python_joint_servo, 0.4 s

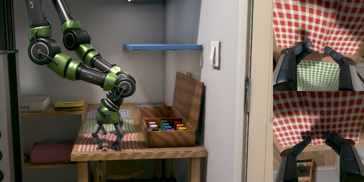R joints 11 2 71 -7 -112 -10, 369 -290 17, 0 0 -100, 100 -2 0, 35, tips 0 -29 146, 12 22 146, -12 25 147. L joints -40 23 41 24 -97 35, 377 -81 17, 0 0 -100, -100 1 0, 33, tips 0 25 146, 12 -25 147, -12 -25 147. Torso joints 791. Base. Camera 382 -1587 410, 7 99 -14, 100 -8 -1
right.servo_j([0.194, 0.032, 1.234, -0.121, -1.952, -0.180])
right.gripper.move(0.035)
right.move_thumb(0.000, -0.029, 0.146)
right.move_index(0.012, 0.022, 0.146)
right.move_middle(-0.012, 0.025, 0.147)
left.servo_j([-0.692, 0.406, 0.715, 0.415, -1.685, 0.605])
left.gripper.move(0.033)
left.move_thumb(0.000, 0.025, 0.146)
left.move_index(0.012, -0.025, 0.147)
left.move_middle(-0.012, -0.025, 0.147)
torso.move(0.791)
base.move(0.000, 0.000, 0.000)

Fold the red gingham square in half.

right.servo_j([0.196, 0.030, 1.232, -0.121, -1.946, -0.182])
right.gripper.move(0.028)
right.move_index(0.012, 0.015, 0.146)
right.move_middle(-0.012, 0.018, 0.147)
left.servo_j([-0.692, 0.412, 0.696, 0.417, -1.679, 0.600])
left.gripper.move(0.021)
left.move_thumb(0.000, 0.018, 0.146)
left.move_index(0.012, -0.019, 0.147)
left.move_middle(-0.012, -0.019, 0.146)
